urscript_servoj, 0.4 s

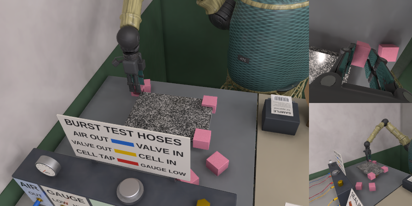R joints 149 26 22 113 -43 -54 96, 672 -218 110, 0 0 -100, -85 -53 0, 34. Torso joints 490. Base. Camera 1156 547 806, -44 -60 -67, -75 66 -9
servoj([2.6080, 0.4605, 0.3906, 1.9698, -0.7553, -0.9341, 1.6724])
rq_move(177)
set_torso([0.490])
set_base([0.000, 0.000, 0.0000])

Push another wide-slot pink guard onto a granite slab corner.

servoj([2.5928, 0.4113, 0.4198, 1.9632, -0.7244, -0.9179, 1.6975])
rq_move(181)
set_base([0.000, 0.000, -0.0003])
